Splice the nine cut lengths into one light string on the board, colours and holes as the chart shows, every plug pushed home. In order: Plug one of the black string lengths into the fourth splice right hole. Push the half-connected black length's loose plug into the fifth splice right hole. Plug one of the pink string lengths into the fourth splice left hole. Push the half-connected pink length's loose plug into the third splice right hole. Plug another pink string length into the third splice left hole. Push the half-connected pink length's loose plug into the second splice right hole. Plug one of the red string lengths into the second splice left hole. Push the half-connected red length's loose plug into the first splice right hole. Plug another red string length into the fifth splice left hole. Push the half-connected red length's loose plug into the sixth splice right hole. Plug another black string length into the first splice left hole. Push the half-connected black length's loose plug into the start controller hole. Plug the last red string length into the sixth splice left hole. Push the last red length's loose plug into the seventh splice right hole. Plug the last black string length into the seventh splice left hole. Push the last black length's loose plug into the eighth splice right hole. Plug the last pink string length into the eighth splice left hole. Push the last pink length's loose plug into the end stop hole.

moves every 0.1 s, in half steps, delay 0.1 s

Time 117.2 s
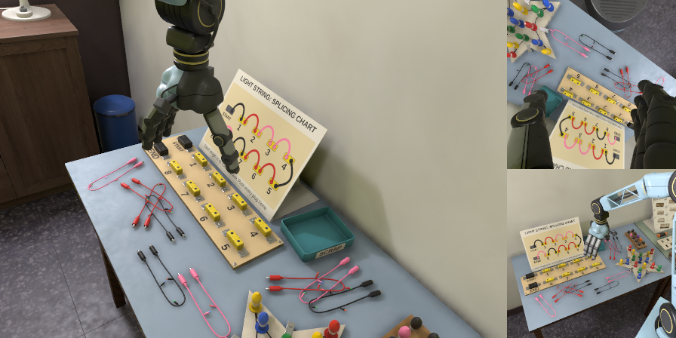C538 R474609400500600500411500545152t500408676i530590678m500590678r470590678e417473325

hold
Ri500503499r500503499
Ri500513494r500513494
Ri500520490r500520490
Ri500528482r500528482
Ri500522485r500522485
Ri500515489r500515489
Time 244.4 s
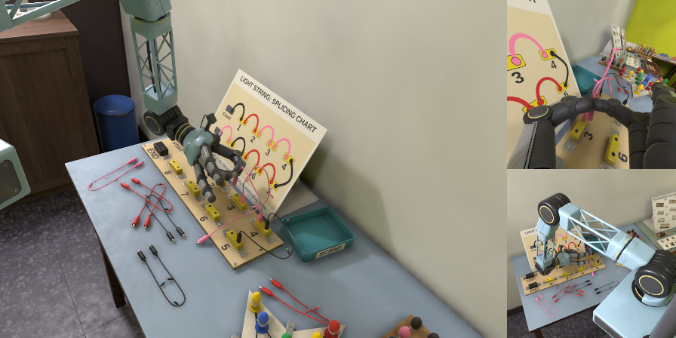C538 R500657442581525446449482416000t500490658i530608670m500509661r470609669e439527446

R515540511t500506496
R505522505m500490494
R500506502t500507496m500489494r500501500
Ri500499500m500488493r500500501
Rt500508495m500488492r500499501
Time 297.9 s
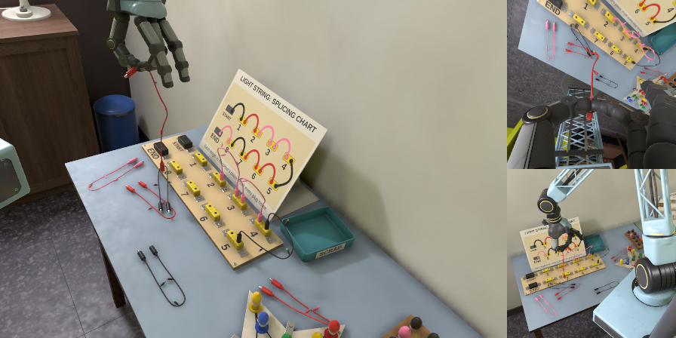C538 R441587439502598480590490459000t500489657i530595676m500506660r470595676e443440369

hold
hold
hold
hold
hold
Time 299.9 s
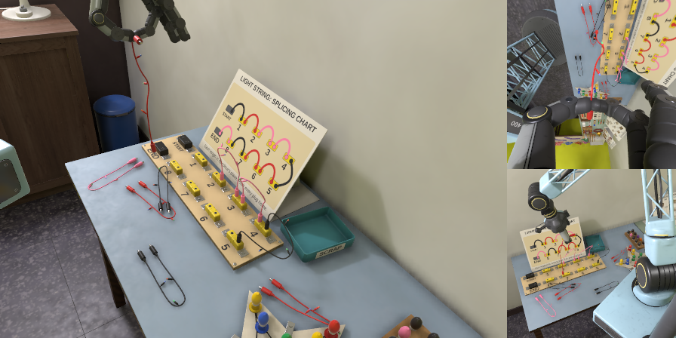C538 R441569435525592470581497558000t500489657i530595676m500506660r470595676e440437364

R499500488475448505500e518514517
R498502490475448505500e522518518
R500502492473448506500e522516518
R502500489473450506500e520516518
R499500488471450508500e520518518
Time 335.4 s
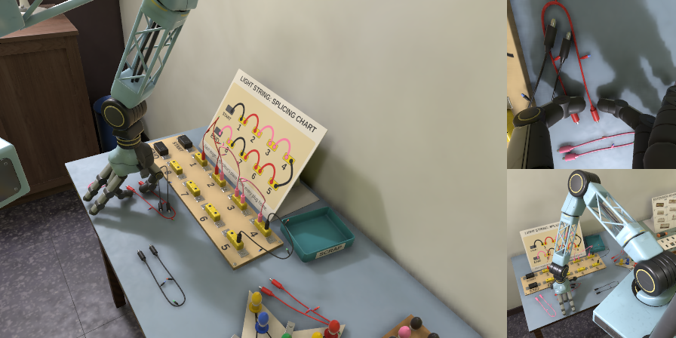C538 R426686448499600500416500445017t500479658i530625657m500519660r470625657e471513421

hold
R500500500
R500502500
R500504500
R500504500
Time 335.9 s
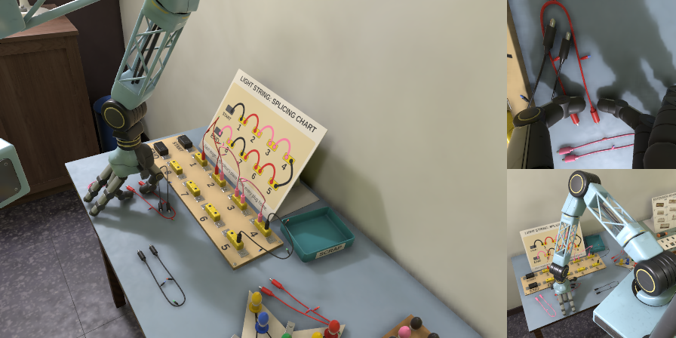C538 R427686448500600500416500445017t500479658i530625657m500519660r470625657e472514421

R500504500
R500504500
hold
hold
R497502503t500503500m500498500
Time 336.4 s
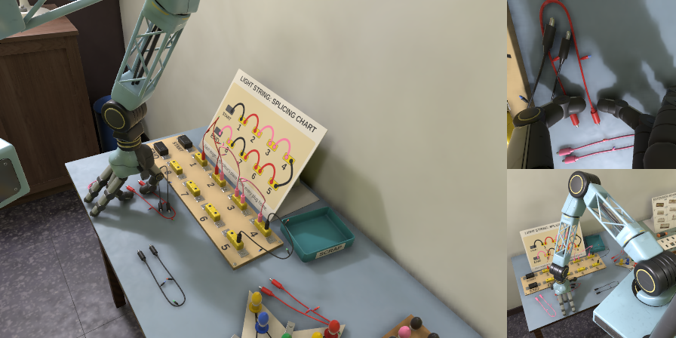C538 R427687448500600501416500445017t500479658i530625657m500519659r470625657e472514421

R493502506t500505500m500496500
R493502506
R495502503t500504501m500496501
Rt500503501m500496501
Rt500503501m500496501
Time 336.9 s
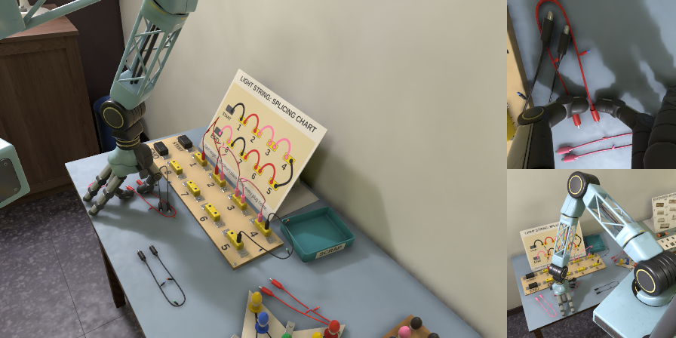C538 R426687449500600500416500445007t500484657i530625657m500515659r470625657e471514422

Rt500503500m500495500
Rt500504500m500495500
Rt500504500m500495500
R500500500t500504500m500500501
R500492500t500502499i500499500m500496498r500499501
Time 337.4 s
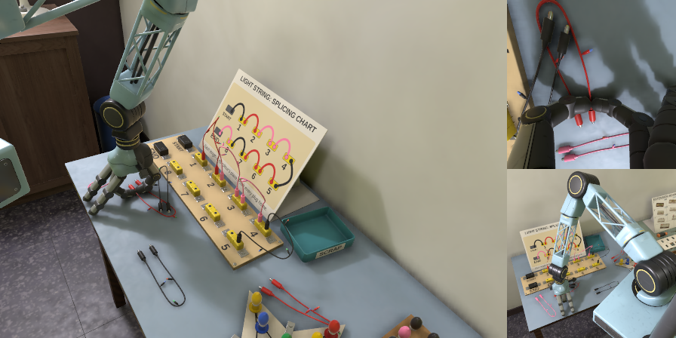C538 R426687449500600501416500445000t500487658i530625657m500509660r470625657e471514422

R500480500t500503498i500498502m500494497r500496503
R498460500i500497502r500495504
R500444500i500493506r500495505
R500434500t500503498m500494497r500493505e490438480
R500434498i500492506r500492506e491438477
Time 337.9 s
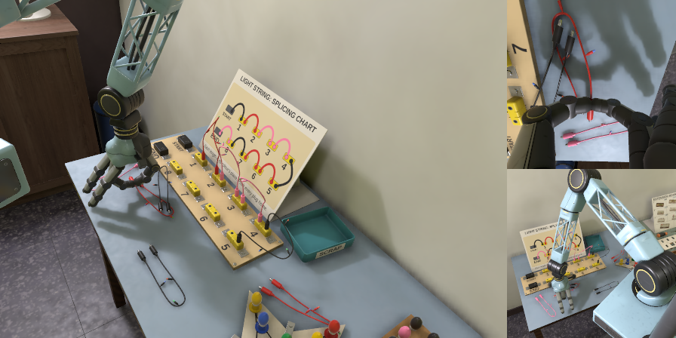C538 R425677449500600501416500445000t500488658i530620661m500508660r470620661e469506420

R500458500m500493496e493460485
R500486500t500504498i500495503m500492496r500495504e497488495
Rt500505497i500496503m500491495
Ri500495503r500495503
Rt500506496i500493504m500490494r500495503
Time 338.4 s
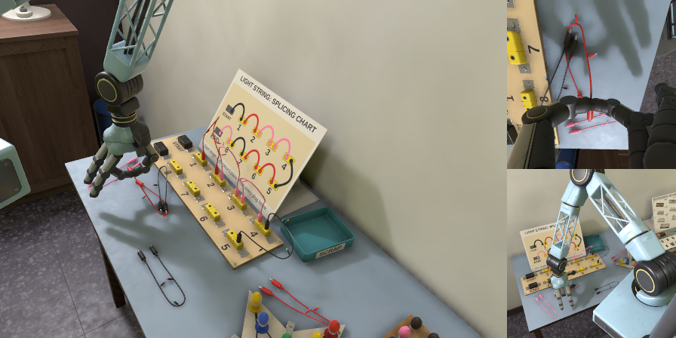C538 R425670449500600500416500445000t500488658i530612667m500508660r470611668e467497417

Ri500493504m500489494r500495503
Rt500507496i500492504m500488493r500493504
Rt500505497m500492495
Rt500503499i500500501m500495498r500498501
Ri500506497r500505497
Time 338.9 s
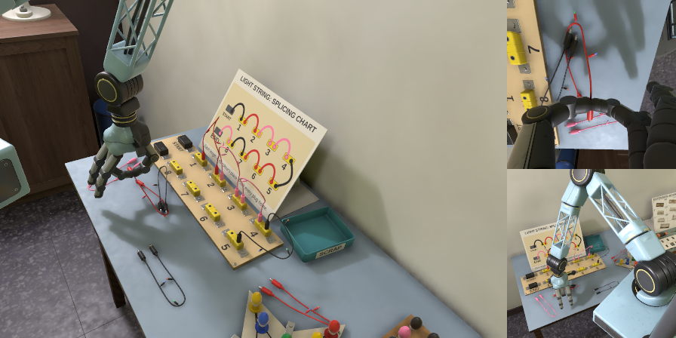C538 R425670449500600500416500445000t500489658i530601673m500507660r470602673e467497417

R507492494i500508496r500508496
R527466474t500503498i500507496m500495497r500508495
R543440454i500505497
R550432446i500503498r500503498e515424429
R552432448i500502498e513428426
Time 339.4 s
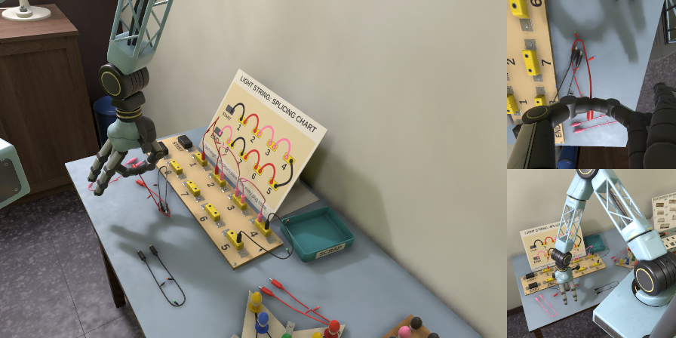C538 R432661442500600501416500445000t500488658i530611668m500507660r470611668e469489410

R552434448i500502498r500502498e508430423
R550434448i500503498r500502498e503432420
R546430449i500503498e502434414
R541426454i500503498r500503498e499434410
R534420460e492436408
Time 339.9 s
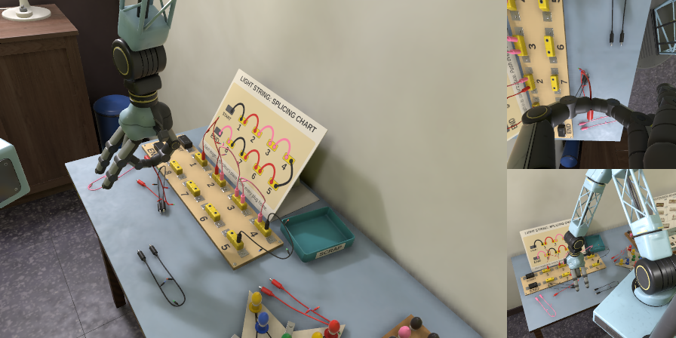C538 R446640427500600501417500445000t500488658i530615665m500507660r470614665e470466383

R527414465r500502499e486438405
R520410469i500501499e481440402
R516410472e475444401
R516414472e471450404
R516416472e463452412
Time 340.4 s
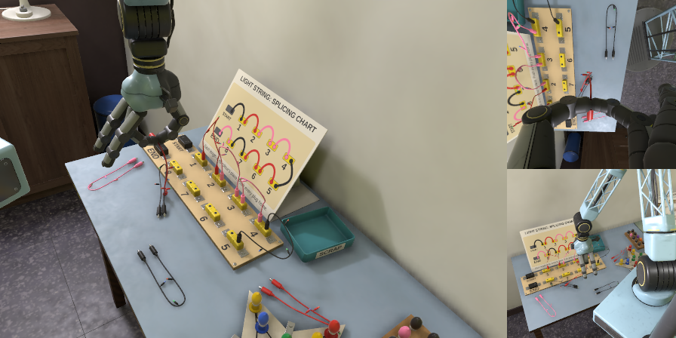C538 R452616418500600501417501445000t500488658i530616664m500507660r470617664e463449357

R517414474e437442428
R515412474t500504498m500494497e413436445
R513414477i500499501m500493496r500499501e401438456
R515418476t500505497i500498501m500492496e396444465
R513442483i500498502m500492495e424462479
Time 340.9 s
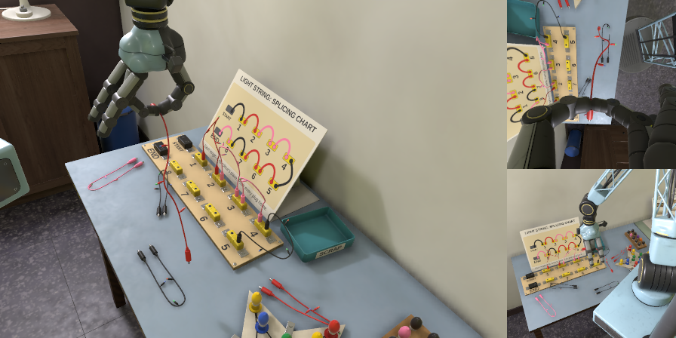C538 R456595412500600501417501445000t500488658i530616664m500507660r470616664e444435344

R505474495t500506497i500498502m500491495e468486493
Rt500506496i500498502m500490494r500500499e496498499
Rt500507496i500496502r500499500
Ri500496503m500489493r500496502
Rt500508495i500494504m500488492r500492505
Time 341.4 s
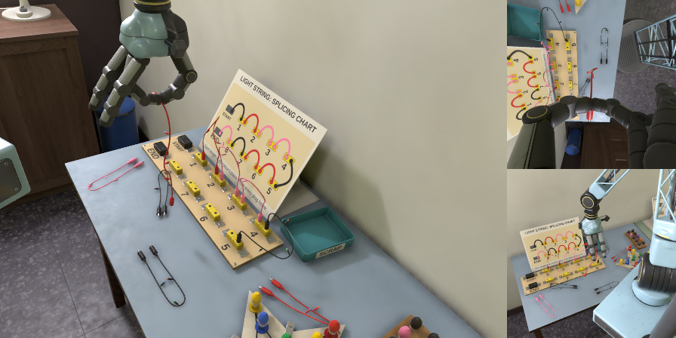C538 R457589410500600501417500445000t500489658i530611667m500507660r470614665e434430341

R500500500i500492505m500487492r500492505
Rr500492505
Rt500506496i500494503m500491494r500492504
Rt500504498m500494497r500495503
Rt500503498i500503498m500495497r500502499
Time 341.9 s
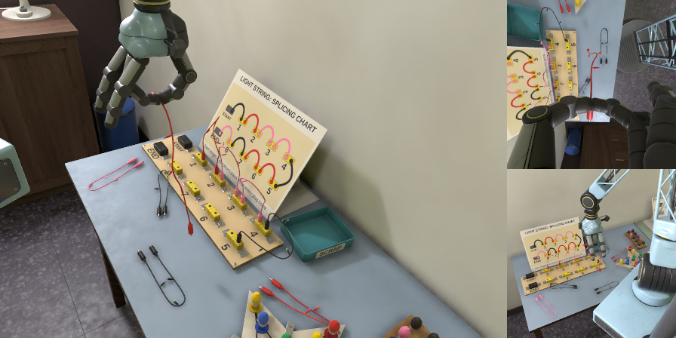C538 R457589410500600501417500445000t500489658i530603672m500507660r470603672e434430341

Ri500507496r500507497
Ri500508495r500508496
Rt500504497m500494496
Ri500502499m500493496r500501499
Rt500505497i500499501m500492496
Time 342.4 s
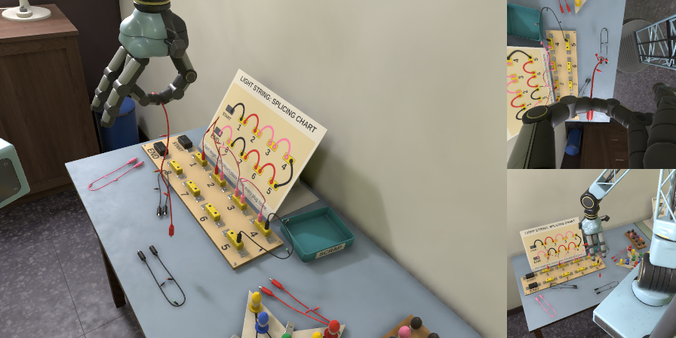C538 R457589410500600501417500445000t500489658i530610668m500507660r470610668e434430341

Ri500497502m500491495r500498501
Rt500506497i500495503r500496502
Rt500506496i500495503m500490494r500495503
Rt500507496i500495503m500489494r500494503
Ri500495503m500489493r500495503
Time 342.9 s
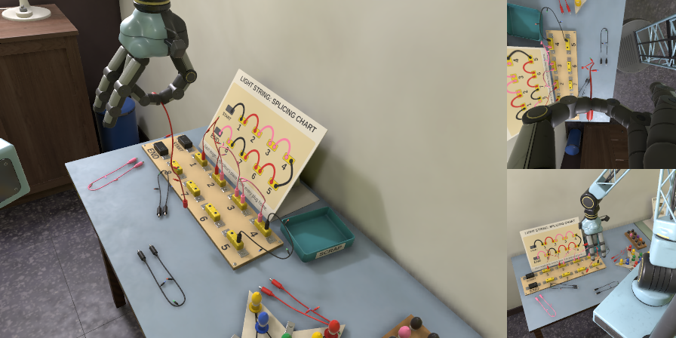C538 R457589410500600501417500445000t500489658i530606671m500507660r470606670e434430341

Rt500508495i500495502m500488492r500495503
Ri500495502m500487492r500495503
Ri500495502r500494503
Ri500496502r500495502
Rt500506496i500498501m500490494r500498501
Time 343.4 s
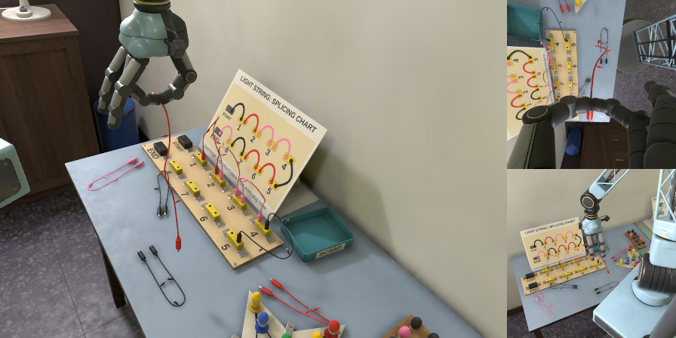C538 R457589410500600501417500445000t500489658i530598674m500507660r470598675e434430341

Rt500504498i500503499m500494497r500504498
Ri500509495m500495497r500509495
Ri500511494r500511494
Ri500510494m500494496r500510494
Ri500506497m500493496r500506497
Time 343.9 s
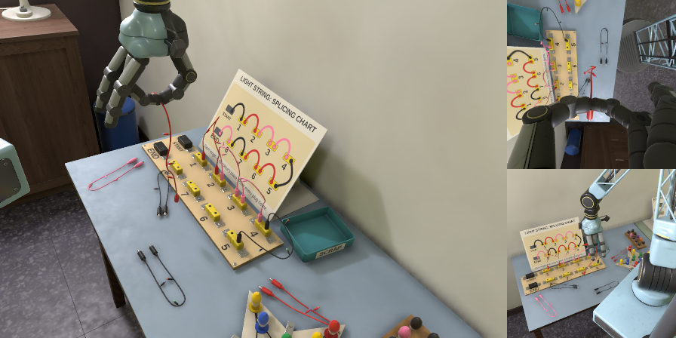C538 R457589410500600501417500445000t500489659i530606670m500507661r470606671e434430341

Rt500505497i500502499r500502499
Ri500498501m500492495r500498501
Rt500506496i500496502m500491494r500496502
Ri500496502m500490494r500496502
Rt500507496i500496502r500496502
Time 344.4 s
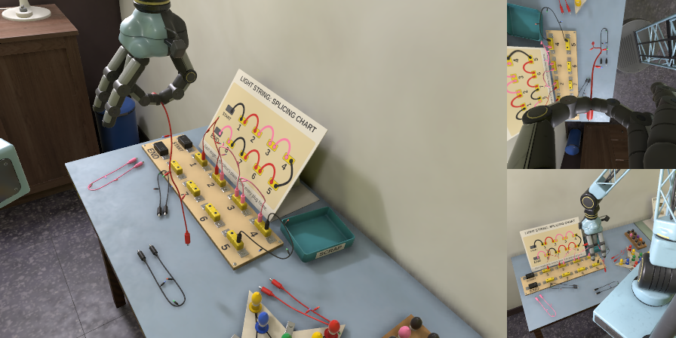C538 R457589410500600501417500445000t500489658i530607670m500507660r470607670e434430341

Ri500496503m500489493r500496503
Rt500508495i500495503m500488493r500495503
Ri500495503m500487492r500495503
Ri500495503r500495502
Ri500495502r500495502
